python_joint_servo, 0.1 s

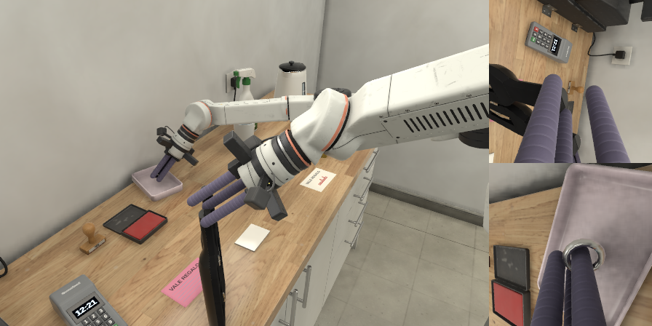R joints 71 56 109 38 92 56 -40, 815 -659 43, 66 11 -74, -2 -98 -17, 9. L joints 143 -3 43 91 -81 -38 8, 734 -118 311, 77 -19 -61, 60 -11 79, 29. Torso joints 795. Camera 787 349 680, -21 -83 -52, -97 25 0
right.servo_j([1.242, 0.969, 1.897, 0.662, 1.600, 0.979, -0.693])
right.gripper.move(0.009)
left.servo_j([2.501, -0.054, 0.754, 1.592, -1.407, -0.655, 0.132])
left.gripper.move(0.029)
torso.move(0.795)

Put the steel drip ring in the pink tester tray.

right.servo_j([1.216, 0.955, 1.909, 0.643, 1.622, 0.954, -0.713])
right.gripper.move(0.000)
left.servo_j([2.489, -0.058, 0.750, 1.588, -1.402, -0.658, 0.125])
left.gripper.move(0.018)
